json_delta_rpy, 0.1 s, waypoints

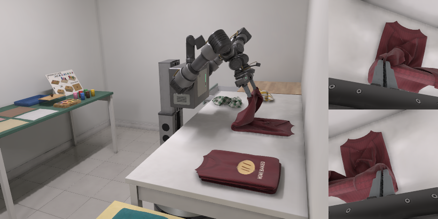R 471 -120 1079, 44 0 -90, -7 -100 -3, 3. L 471 111 1079, 44 0 -90, 6 -100 3, 4. Base. Camera 707 -1820 1495, -42 86 -28, 91 42 -5

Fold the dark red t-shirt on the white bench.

{"right": {"position": {"x": 18.7, "y": -0.4, "z": -15.2}, "rotation": {"roll": 0.4, "pitch": -0.3, "yaw": -0.3}}, "left": {"position": {"x": 18.8, "y": -0.2, "z": -15.3}, "rotation": {"roll": 0.0, "pitch": -0.3, "yaw": -0.2}, "grip": 0.01}}
